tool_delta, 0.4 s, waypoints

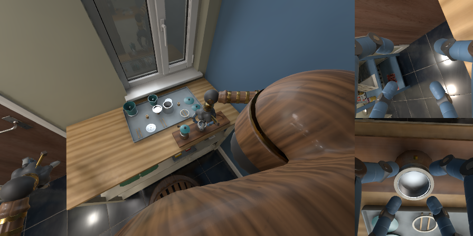R 190 766 458, 0 100 0, -96 0 27, 71, tips 0 -45 179, 45 0 178, 0 45 179, -45 0 179. L -760 705 115, -63 70 32, 67 29 68, 90, tips 0 55 179, 54 0 179, 0 -55 179, -54 0 179. Base. Head -29 57. Camera 859, 0 83 55, 100 0 0

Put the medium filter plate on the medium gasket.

R500500492500500500505t500497500i503500500m500503500r497500500 L500500500500500500501i500500500m500500500r500500500 B500500500
